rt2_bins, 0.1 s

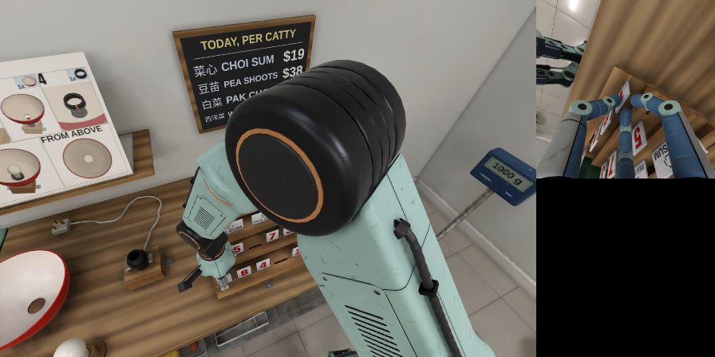R 305 277 879, -1 -1 -100, 98 19 -1, 16, tips 0 -16 147, 14 9 146, -13 8 147. Base. Head -10 48. Camera 49 196 1535, 66 -12 -74, -18 -98 0

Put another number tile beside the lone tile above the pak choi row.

0 128 128 126 128 128 128 242 128 130 128 127 127 128 130 127 128 128 128 128 128 128
